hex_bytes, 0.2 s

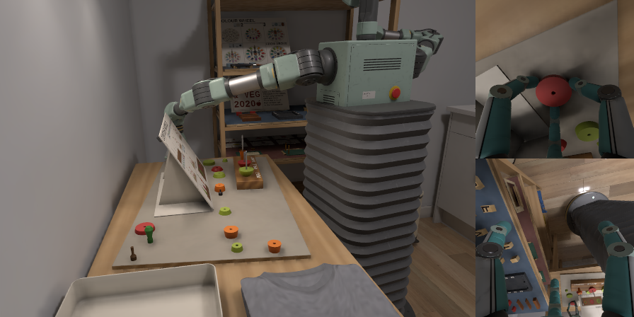R 584 169 1597, 0 100 0, -52 0 -85, 142, tips 0 -82 147, 71 41 147, -71 41 147. L -280 479 1438, 0 100 0, -22 0 97, 56, tips 0 34 147, 32 -19 147, -32 -18 147. Base. Camera 1306, -1 30 95, 100 3 0

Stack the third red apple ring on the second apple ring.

8008008008008008000008008008008008008008008008007FD7FB7F5800800800BA08007A87E779A8407DA86D8437DC800800800
